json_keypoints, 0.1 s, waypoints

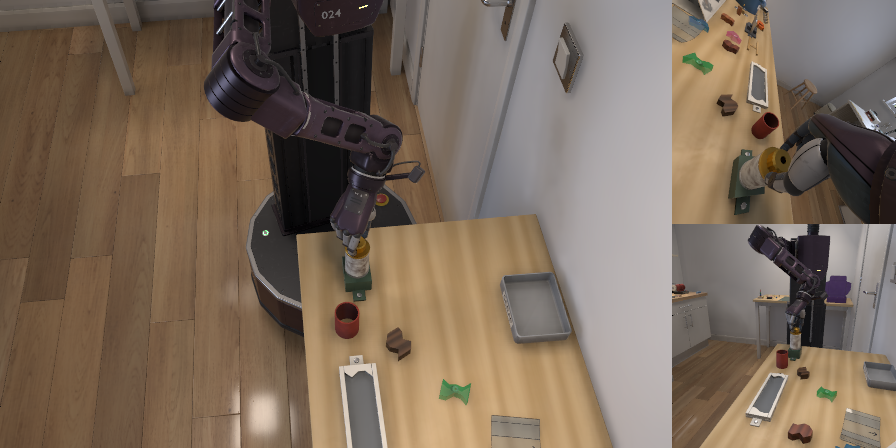R 472 -103 122, -1 1 -100, 69 -72 -1, 18, tips 14 18 104, 13 61 105, 6 36 58, -8 34 52, -18 33 46. Base. Camera 1114 -356 1146, -55 18 -81, 33 94 -1
{"arm": {"points": [473.1, -103.6, 241.9, 459.1, -88.9, 122.1, 485.6, -116.6, 121.7], "thumb": [13.6, 17.5, 104.5], "index": [12.6, 60.6, 104.8], "middle": [5.7, 36.2, 58.2], "ring": [-7.9, 33.6, 51.6], "little": [-18.2, 33.1, 46.2]}, "base": [0.0, 0.0, 0.000]}

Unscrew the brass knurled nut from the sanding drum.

{"arm": {"points": [472.6, -103.4, 243.1, 469.0, -93.9, 123.1, 475.3, -112.9, 123.1], "thumb": [13.1, 27.4, 102.5], "index": [13.1, 53.2, 103.8], "middle": [5.7, 36.2, 61.0], "ring": [-7.9, 33.5, 55.1], "little": [-18.1, 33.1, 49.8]}}
